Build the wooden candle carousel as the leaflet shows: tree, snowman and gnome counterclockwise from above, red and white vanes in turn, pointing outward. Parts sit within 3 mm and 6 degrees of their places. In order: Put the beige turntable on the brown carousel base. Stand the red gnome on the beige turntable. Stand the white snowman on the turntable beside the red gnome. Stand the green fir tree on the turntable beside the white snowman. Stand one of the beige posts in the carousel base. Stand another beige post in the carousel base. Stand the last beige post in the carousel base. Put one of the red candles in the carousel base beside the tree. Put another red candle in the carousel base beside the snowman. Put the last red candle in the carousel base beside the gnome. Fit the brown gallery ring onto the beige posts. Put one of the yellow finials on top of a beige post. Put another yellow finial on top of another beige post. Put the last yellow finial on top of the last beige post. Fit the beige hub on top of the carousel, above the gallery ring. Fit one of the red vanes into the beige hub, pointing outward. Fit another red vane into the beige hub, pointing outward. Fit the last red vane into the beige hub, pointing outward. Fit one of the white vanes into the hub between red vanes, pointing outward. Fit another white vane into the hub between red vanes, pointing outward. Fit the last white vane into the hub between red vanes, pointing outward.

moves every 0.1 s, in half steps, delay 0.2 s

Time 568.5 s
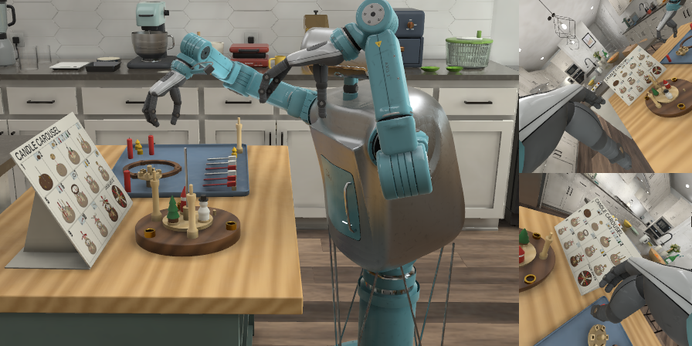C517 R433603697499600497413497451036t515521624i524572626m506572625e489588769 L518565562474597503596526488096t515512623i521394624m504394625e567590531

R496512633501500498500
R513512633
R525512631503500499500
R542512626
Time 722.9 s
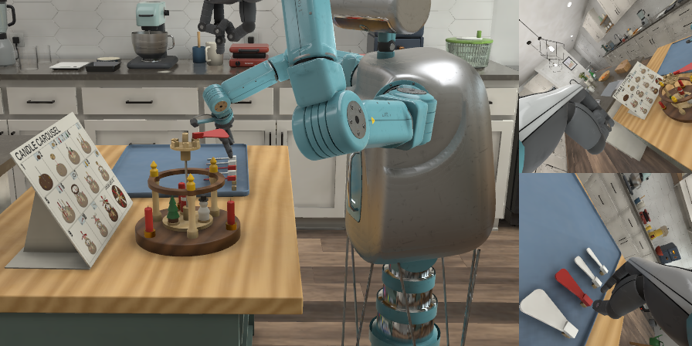C517 R476642752526597500496501600009t515530624i515565626m506543574e532567734 L485535533477597512587525457000t521456580i517453624m506457574e528559488

R502516497t499497500i500502499
R504532497502500501500
R503540499t500497500i500502500e497526498
R502540501t500499500
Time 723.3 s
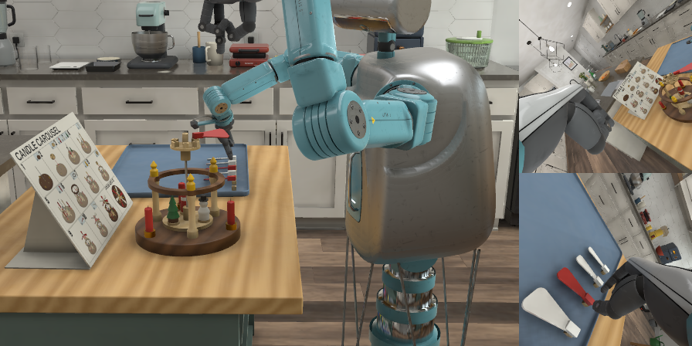C517 R477646751526597501496500600011t515528624i515565625m506543574e532568734 L485535533477597512587526457000t521456580i517453624m506457574e528559488

R502534501
R500522500
R501510498
R500504500
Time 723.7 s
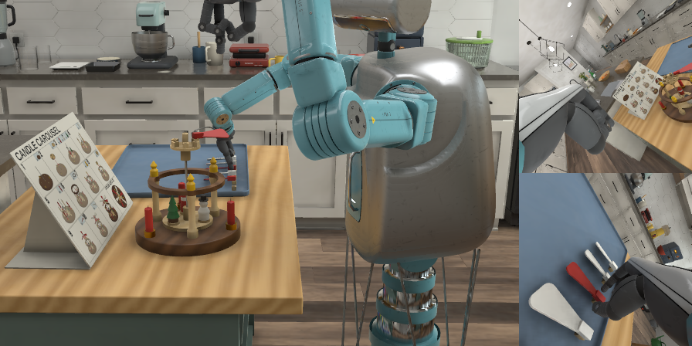C517 R477652751526597501496500600013t515527624i515567626m506543574e531572733 L485535533477597512587525457000t521456580i517453624m506457574e528559488

hold
hold
Rt500503500i500497500
Rt500505500i500494500
Rt500505500
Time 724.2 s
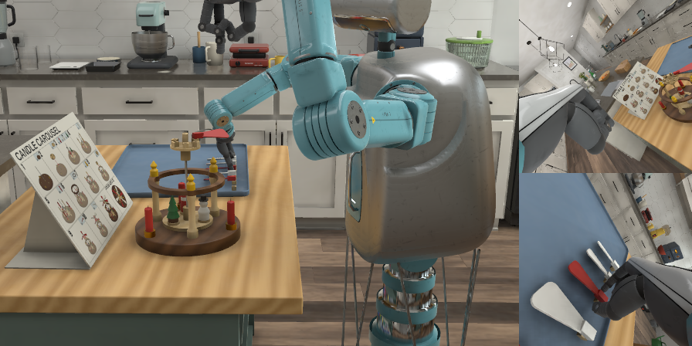C517 R477653751526597501496500600013t515527624i515567626m506543574e531572733 L485535533477597512587525457000t521456580i517453624m506457574e528559488

Rt500504500i501494500
Rt500504500i501494500
Rt500504500i501494500
Rt500504500i500499499
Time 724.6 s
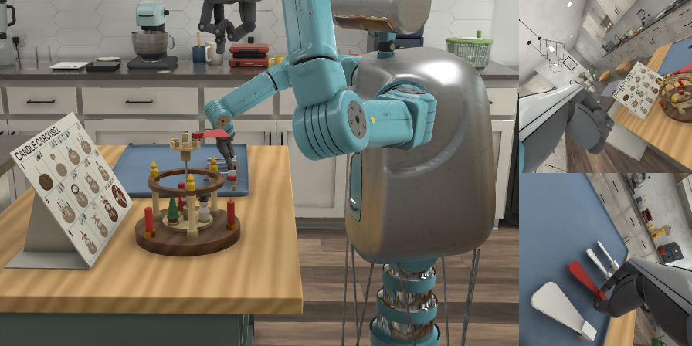C517 R477653751526597501496500600004t515533624i516560626m506543574e531572733 L485535533477597512587525457000t521456580i517453624m506457574e528559488

Rt500501500i500496499
Rt500504499i501492498m500500499
Rt501508497i502488496m500500497
R501496498t501510496i502487495
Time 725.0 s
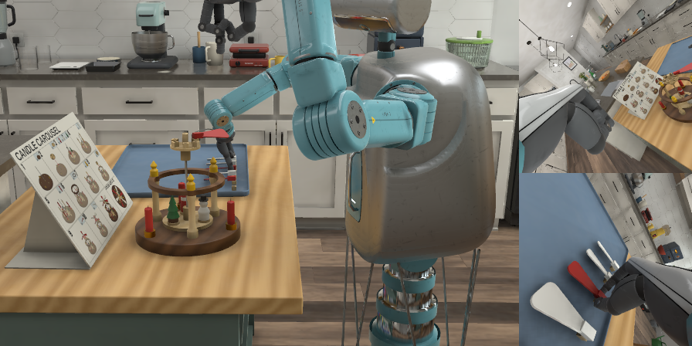C517 R477653751526597501496500600002t515534625i516559626m506543574e531572733 L485535533477597512587525457000t521456580i517453624m506457574e528559488

R499476497m500500497
R498448499i502488496m500500497
R499420497t501510497m500500497
R499402490500498500500m500500497
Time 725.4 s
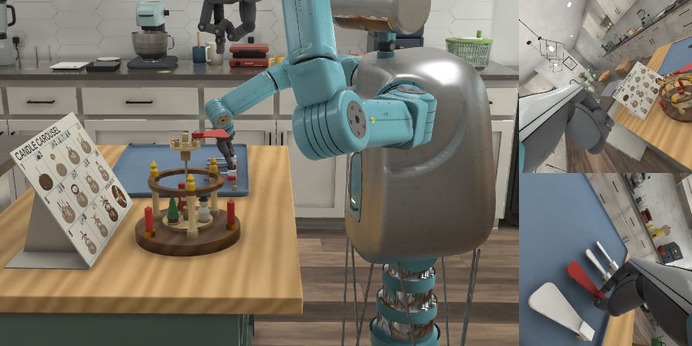C517 R477650751526597501496500600001t515535624i516557625m506544571e532570734 L485535533477597512587525457000t521456580i517453624m506457574e528559488

R495400460500486500500e514460508
R489406425500474500500i502489496m500500497
R485418400500468500500
R483430387500464500500m500500497
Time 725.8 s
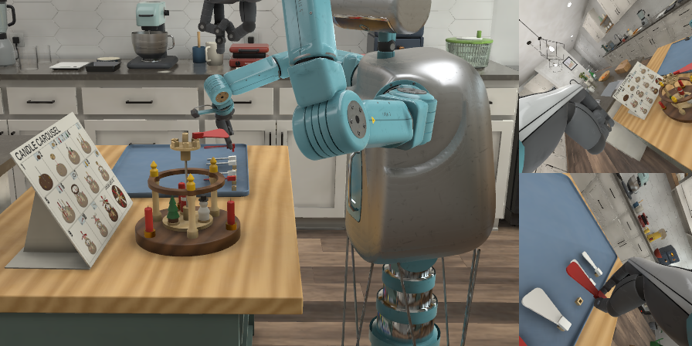C517 R476632747525597502491500600001t515534624i516556626m507544568e536565736 L485535533477597512587526457000t521456580i517453624m506457574e528559488

R482440380500460500500
R482446377500456500500e468468475
R482448377498454499500m500501498e466464470
R482448377497452501500e464466466
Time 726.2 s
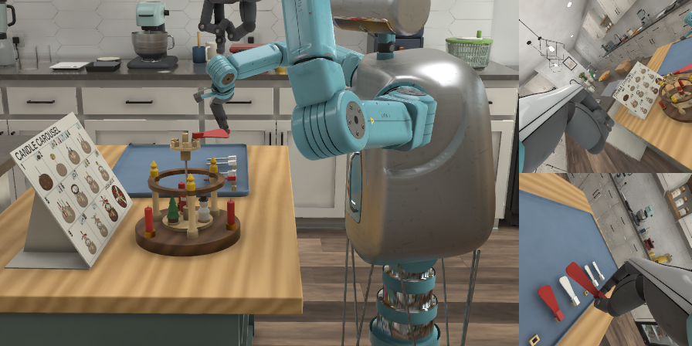C517 R473615721522597510462499592001t515534624i516556626m507544564e532557732 L485535533477597512587525457000t521456580i517453624m506457574e528559488

R483450376497452501500e465466464
R482450377497450501500e463466459
R483448378497450501500e464466454
R483448378497450501500e466464451
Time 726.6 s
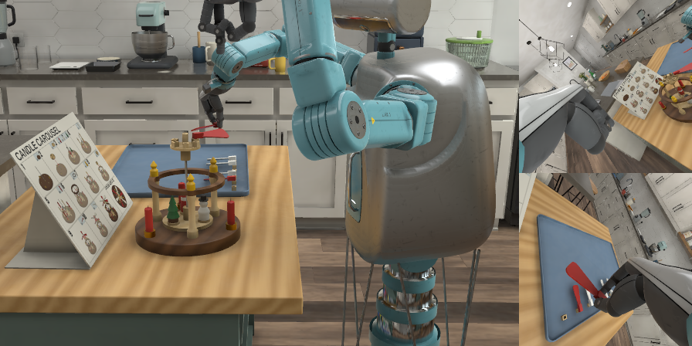C517 R469604695516597517432499573001t515534624i516556626m507545563e524549724 L485535533477597512587525457000t521456580i517453624m506457574e528559488

R483448378497450501500e468464447
R483450378497450501500e468468443
R482450380497452501500e470470442
R482448380496454503500e472472439
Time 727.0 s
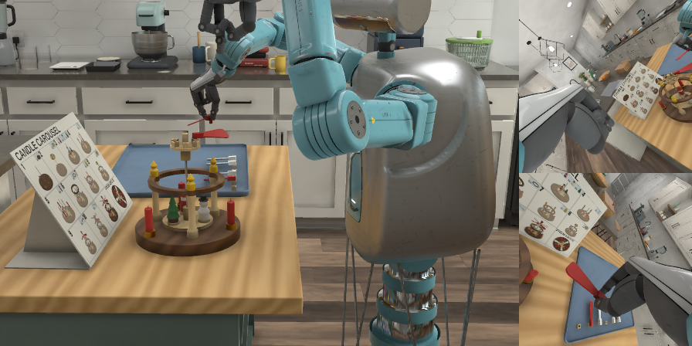C517 R466594672510597520412499547001t515534624i516556626m507545563e518543716 L485535533477597512587525457000t521456580i517453624m506457574e528559488

R483448378496456503500e474474435
R483452378497458501500e474478428
R481458379497460501500e476482425
R481470382497466501500
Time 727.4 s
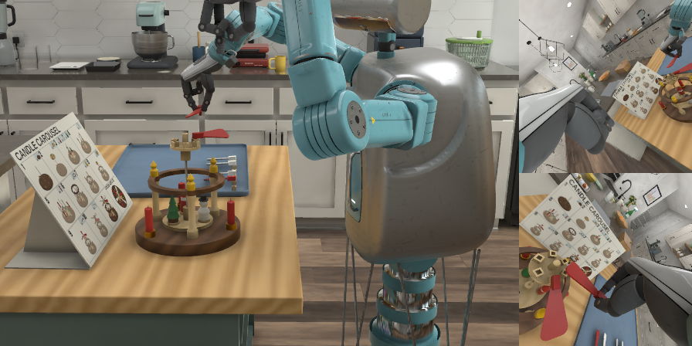C517 R462583646501598521401499514001t515534624i516556626m507545563e512537702 L485535533477597512587525457000t521456580i517453624m506457574e528559488

R485502400497474501500
R489534425497482501500
R494554462499490502500
R497560489
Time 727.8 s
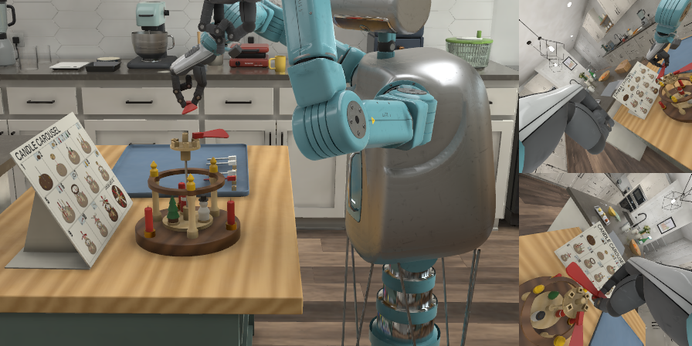C517 R459577622497598519401499489001t515534624i516556626m507545563e507535685 L485535532477597512587525457000t521456580i517453624m506457574e528559488

R500552500
R499538502e496510503
R499522502
hold
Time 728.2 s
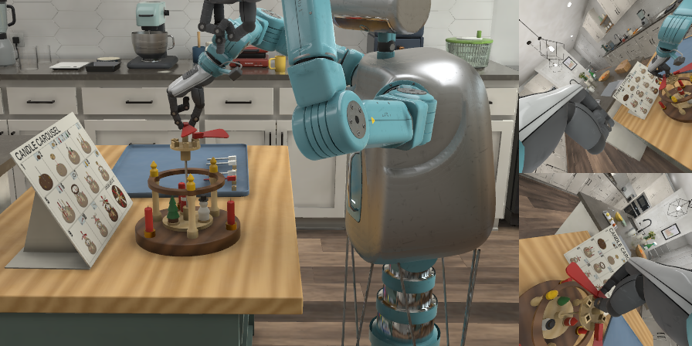C517 R458590617495598519401498485001t515534624i516556626m507545563e504541683 L485535533477597512587525457000t521456580i517453624m506457574e528559488

hold
hold
R500502500500504500500t502511497i501490497
R497504501503508499500
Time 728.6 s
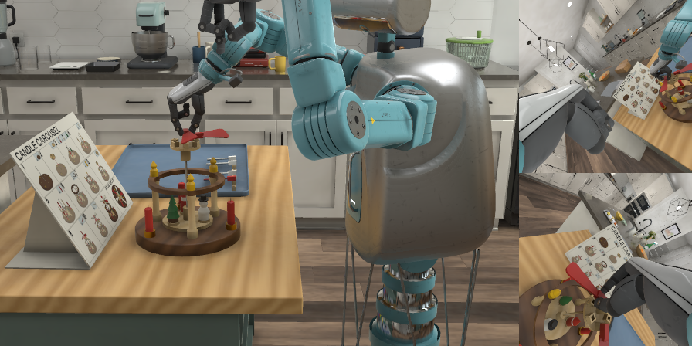C517 R458591617495598519401498485001t515534624i516556626m507545563e504541683 L485535533477597512587526457000t521456580i517453624m506457574e528559488

R497506501503508499500
R498510499
R500510500500502500500
R500510500
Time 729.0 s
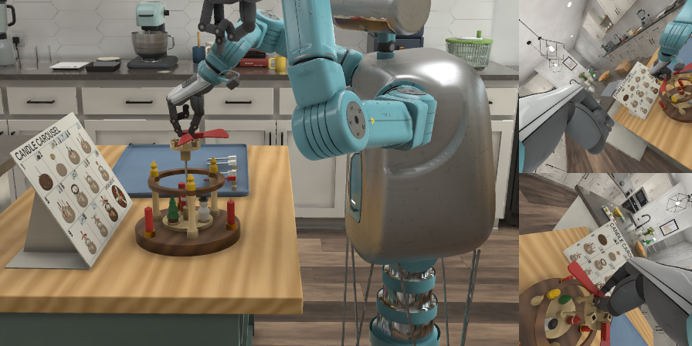C517 R458593617496598520401499489001t516535624i516557626m507545563e503541681 L485535533477597512587525457000t521456580i517453624m506457574e528559488

R500510500
R500512500
R500510500
R500510500
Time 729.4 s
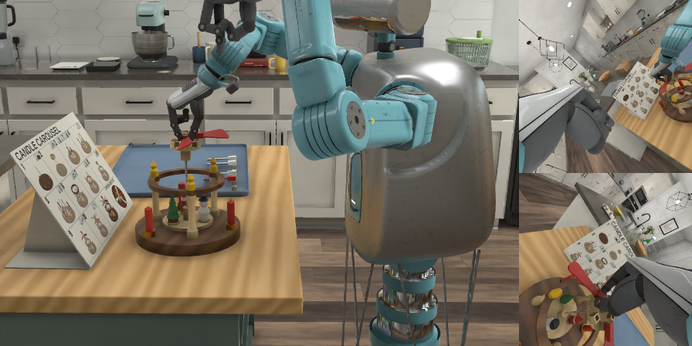C517 R458595617497598520401499490001t516535624i516557626m507545563e503543681 L485535533477597512587525457000t521456580i517453624m506457574e528559488

R500508500
hold
hold
hold
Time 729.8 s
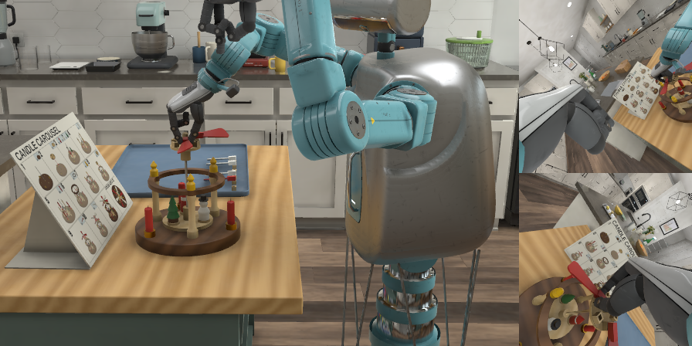C517 R458597617496598520401499490001t516535624i516557626m507545563e503543681 L485535533477597512587525457000t521456580i517453624m506457574e528559488

R504502500500488500500
R508502502500476500500
R511500504500466500500
R513500505500462500500
R514500508500458500500
